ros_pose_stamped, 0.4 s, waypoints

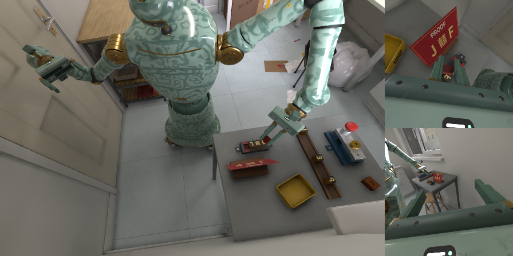R 358 -344 299, 49 87 -7, 87 -49 6, 110. L 463 390 109, 48 -55 -68, -74 -67 2, 23. Base. Camera 784 205 732, -49 -14 -86, -11 99 -9
right_pose: {position: {x: 0.3579, y: -0.3441, z: 0.2988}, orientation: {x: -0.621, y: -0.387, z: -0.599, w: 0.325}}
right_gripper: {position: 0.1100}
left_pose: {position: {x: 0.4632, y: 0.3904, z: 0.1092}, orientation: {x: 0.839, y: -0.371, z: 0.361, w: 0.170}}
left_gripper: {position: 0.0227}
base: {forward: 0.0000, left: 0.0000, turn_left: 0.000}

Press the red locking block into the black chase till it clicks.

right_pose: {position: {x: 0.3579, y: -0.3440, z: 0.2989}, orientation: {x: -0.621, y: -0.387, z: -0.599, w: 0.325}}
left_pose: {position: {x: 0.4597, y: 0.3245, z: 0.0922}, orientation: {x: 0.733, y: -0.550, z: 0.313, w: 0.249}}
left_gripper: {position: 0.0133}
